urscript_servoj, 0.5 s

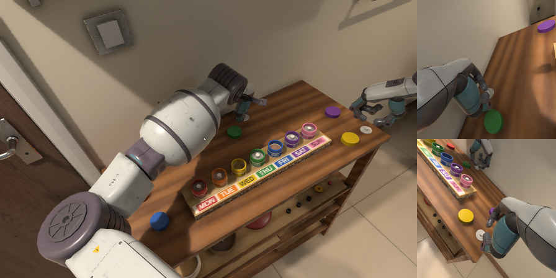R joints 141 96 -109 135 -105 53 -161, 547 -370 33, -1 0 -100, 91 42 -1, 7, tips 24 39 134, 27 77 136, 9 55 93. L joints 114 32 -79 102 62 -60 23, 792 -56 35, 9 1 -100, -67 74 -6, 0, tips 24 -44 133, 27 -69 136, 9 -54 83. Torso joints 282. Camera 245 283 609, 65 -23 -73, -45 -89 -11
servoj([2.4566, 1.6672, -1.9006, 2.3527, -1.8317, 0.9209, -2.8165]) # right
rq_move(240) # right
set_thumb([0.024, 0.039, 0.134]) # right
set_index([0.027, 0.077, 0.136]) # right
set_middle([0.009, 0.055, 0.093]) # right
servoj([1.9902, 0.5645, -1.3784, 1.7814, 1.0865, -1.0486, 0.3992]) # left
rq_move(255) # left
set_thumb([0.024, -0.044, 0.133]) # left
set_index([0.027, -0.069, 0.136]) # left
set_middle([0.009, -0.054, 0.083]) # left
set_torso([0.282])

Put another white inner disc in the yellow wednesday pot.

servoj([2.4557, 1.6668, -1.9017, 2.3529, -1.8338, 0.9204, -2.8156]) # right
rq_move(241) # right
set_middle([0.009, 0.055, 0.092]) # right
servoj([1.9929, 0.7511, -1.3511, 2.1075, 0.9897, -1.2014, 0.6937]) # left
set_thumb([0.025, -0.049, 0.131]) # left
set_index([0.028, -0.064, 0.134]) # left
set_middle([0.009, -0.056, 0.080]) # left
